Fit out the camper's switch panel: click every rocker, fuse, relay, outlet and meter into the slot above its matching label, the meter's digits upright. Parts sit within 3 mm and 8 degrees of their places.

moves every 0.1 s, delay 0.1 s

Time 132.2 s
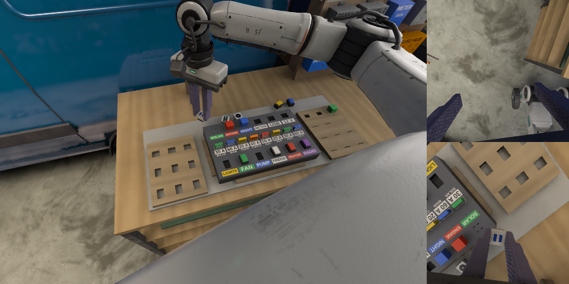C553 R495602351499600500419499558024e568542331 L378559246500600500577500564128e374523178 E472553

R547500507500518499500
R547500507499518500500
R547501507499517500500
R546501507500517499500
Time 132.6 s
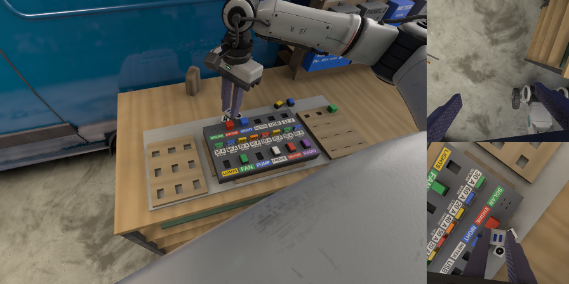C553 R517602354499600500438499578024e586542326 L378559246500600500577500564128e374523178 E472553

R546500507500518499500
R547501507500518499500
R546504507500517500500
R542507507500516500500
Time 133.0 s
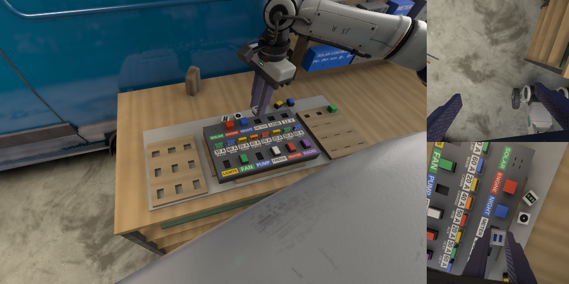C553 R537603357500600500461500592024e601540317 L378559246500600500577500564128e374523178 E472553

R530511505500511499500e517494487
R516514503500506499500e507497494
R506509501
R502504500
